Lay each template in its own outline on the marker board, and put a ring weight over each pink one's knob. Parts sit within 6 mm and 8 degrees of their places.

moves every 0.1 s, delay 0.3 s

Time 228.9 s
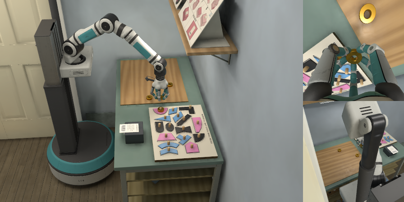C537 R510817685500600500599500516037t500475647i526492646m517523646r484522646l476493647e431696713

R499498500
Rm488485492r509484491
B500499500
B500494500
B500485500
B500473500
B500462500
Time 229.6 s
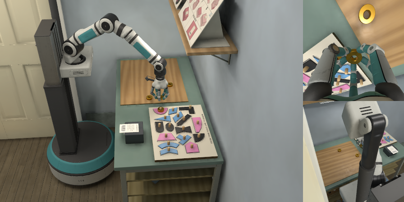C537 R510817685500600500599500516038t500475647i526492646m516523647r484522646l476493647e431696713

B500452500
B500445500
B501440501
B501436501
B500433500
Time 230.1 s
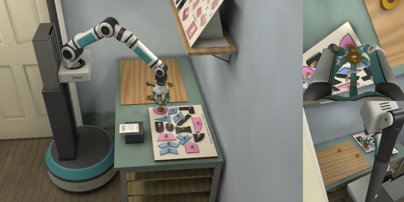C537 R512817666500600500599500516038t500475647i526492646m516523647r484522646l476493647e432696697

B500433500
B500435500
B500438500
B500443500
B500451500
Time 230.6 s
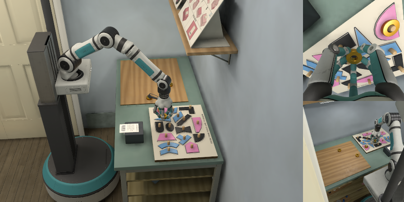C537 R515817632500600500599500516038t500475647i526492646m516523647r484522646l476493647e435696663

B500460500
B500470500
B500481500
B500492500
hold
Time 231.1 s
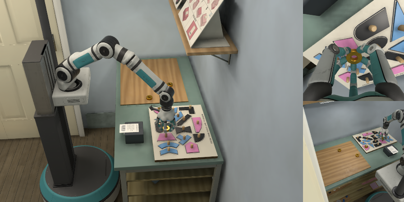C537 R517817605500600500599500516038t500475647i526492646m516523647r484522646l476493647e438696635

hold
hold
hold
hold
hold
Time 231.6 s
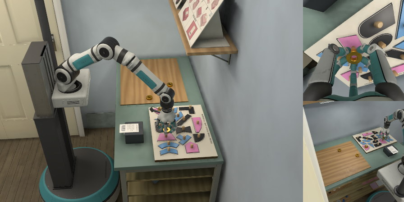C537 R518816602500600500599500516038t500475647i526492646m516523647r484522646l476493647e438695630

hold
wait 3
R499502500
R499506501
R499509501t500513494i482505491m489484491
R498511501
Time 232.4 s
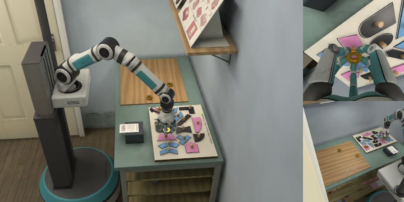C537 R518817602500600500599500516038t500475646i526492646m516523647r484522646l476493647e438696630

R498512500
R499513500
R500511500
R499511500t500510496i486504494m491488494r507488494l514504493
R499507500t500503499i495501498m497496498r503496498l505502498
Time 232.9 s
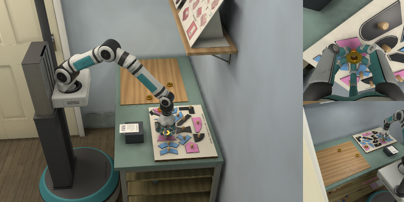C537 R517823602500600500599500516038t500475647i526492646m517523647r484522646l476493647e440698629

R499504500t500499500i501500500m500501500r500501500l499500500
hold
Rm500501500r499500500
Rt500499500i501500500m501500500r499500500l500500499
Rt500497500i503499500m502502500r498502500l497499500
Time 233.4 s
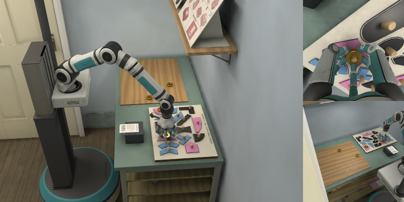C537 R518827602500600500599500516041t500474647i527491647m517524647r484523647l474492647e442701628

Rt500492500i507498500m504505500r496506500l492497500
Rt500487499i511496499m507509499r494509499l489496499
Rt500487499i511496499m507510499r495508500l490496500
Rt500490499i507497500m506508499r496506500l495498500
Rt500498500i501500500m503504500l499499500
R499494500t500503501i498501501m499499501
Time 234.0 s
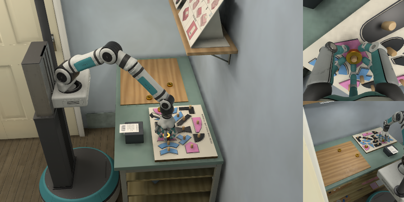C537 R518827602500600500599500516052t500467647i533489646m520528646r480528646l468490647e442701628

R499485500i497501501m497496501l501500500
R499477505r500499500
R500474513m498497500r502497500
R502477523t500501500
R502483531m499499500
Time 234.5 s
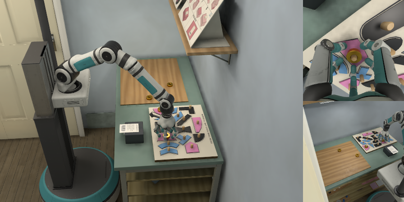C537 R517825602500600500599500516065t500461647i537488647m524534646r476533646l464488646e441700629

R503490541
R504495550
R504498554
R504499555
R504499555
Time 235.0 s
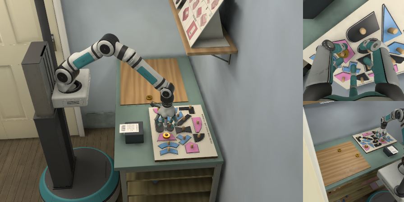C537 R519815615500600500599500516060t500462647i536488647m522531647r478530646l464488646e438693636

R504499555
R504499555
R504499555
R504499555
R504499554
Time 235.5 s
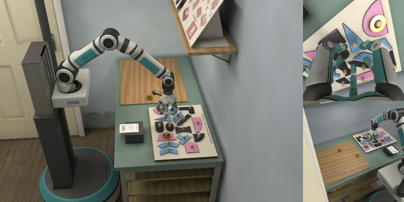C537 R521815645500600500599500516059t500463647i536488647m522531647r478530646l464488646e439691650

R505499554
R505499554
R504499555
R504499554
R504499554
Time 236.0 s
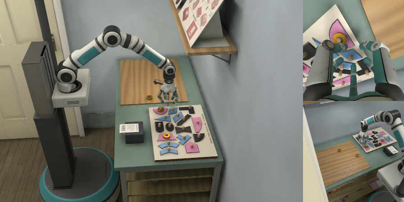C537 R524815675500600499599500516059t500463647i536488647m522531647r478530646l464488646e441694664

R504499554
R504499554
R505499554
R504499554
R504499554
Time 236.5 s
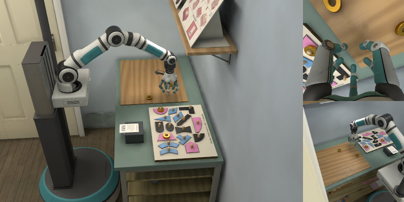C537 R527815705500600499599500516059t500463647i536488647m522531647r478530646l464488646e442701677

R503498549
R503499542
R502501532
R501505523
R501504513
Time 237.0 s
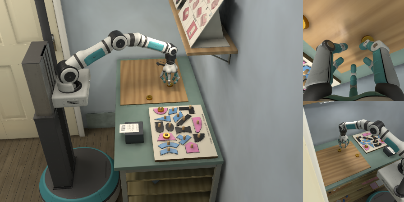C537 R529815734500600499599500516059t500463647i536488647m522531647r478530646l464488646e444715691

R500502504
hold
hold
R499498499
hold
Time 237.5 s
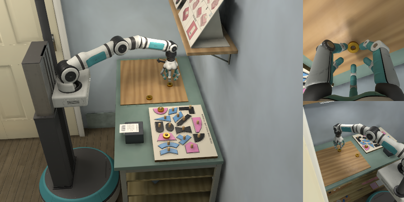C537 R530817745500600500599500516059t500463647i536488647m522531647r478530646l464488646e445726696

R499500499
R499506499
R499512498
R499518498
R499521498t500502500i497501499m499498500r501499500l501501500
R499520499t500505500i494502499m497496500r502497500l504501500
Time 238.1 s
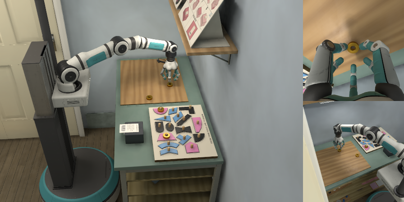C537 R530818745500600500599500516059t500463647i536488647m522531647r478530646l464488646e445726697

R499516499t500505500i495502500
R498511499t500505500i496502500m497496500r502497500l504501500
R498506499t500505500i496501500m497496500r502497500l504501500
R499502499t500505500i495502500m497496500r502497500l504502500
Rt500505500i495501500m497496500r502497500l504502500
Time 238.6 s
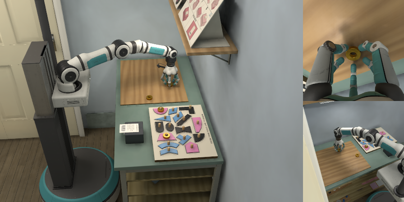C537 R531828745500600500599500516053t500467647i532489646m520528647r480528646l467489646e446733697

Rt500503500i495501500m497496500r502497500l504502500
Rt500499500i495502500m497496500r502497500l504501500
Ri495502500m500500499r503497500l504501500
Rt500502499i499501499m499498499r501500500l501500500
Rt500516493i480507489m488482489r511484491l519506490
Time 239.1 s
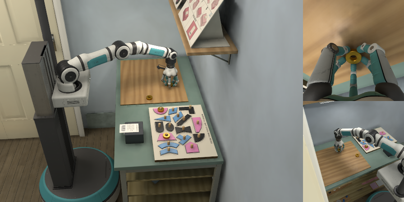C537 R530831745500600500599500516042t500473647i526491647m517523647r482524646l472491646e447734697

Rt500528484i465511475m478469476r521471477l534511476
R498499498t500533478i458514464m474463465r526464466l542514465
Rt500527484i465511474m478469474r522471476l535512475
Rt500523488i469509480m481472479r519475481l530510481
Rt500522488
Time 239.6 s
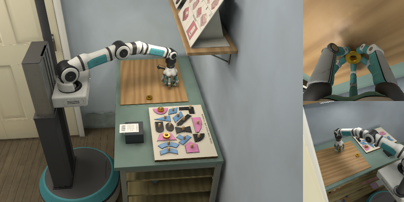C537 R530831745500600500599500516037t500475646i524493646m515521646r484522646l474491646e447734697

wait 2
R499492499t500519491i474507485m484476484r516480486l525509486
R499482498t500516492i478506488m487480487r514483489l521508489
R501474494t500514494i481505490m488482489r513485491l518507491
R503470488t500513494i483505491m489484491r511487492l517507492
R507474479500499499500i482505491r512486492
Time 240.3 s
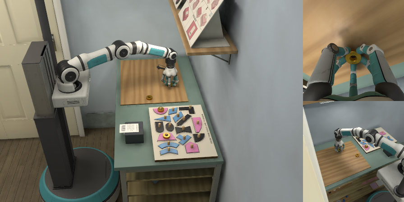C537 R530830745500600500599500516036t500475646i523493646m515521646r484522646l475491646e446733697

R510480471t500514493i481505490m488483490r512485491l518507491
R513488463500499499500t500515493i480506489m488482489r513485490l520508490
R517494456500500498500i481505490l519507490
R519498451500500498500t500514494r512486491l518507491
R519498450i482505491m488483490
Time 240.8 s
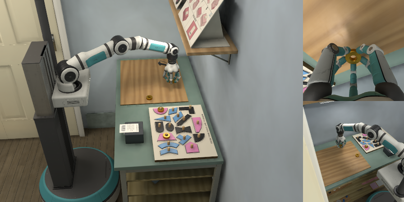C537 R533818737501600500599499517037t500474646i524492646m515521646r484522646l474492646e446723693

R518498450500499499500
R518498450499499498500m489484490l517507491
R518498450499499498500t500513494i483505491r511487492
R519499450500499498500
R519499450l517506492
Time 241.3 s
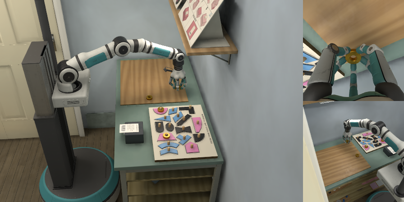C537 R544817712503600500598497518037t500474646i524492646m515521646r484522646l474492646e450720681

R519498450500500498500
R517498455
R514498462499499498500
R510498470
R507498477
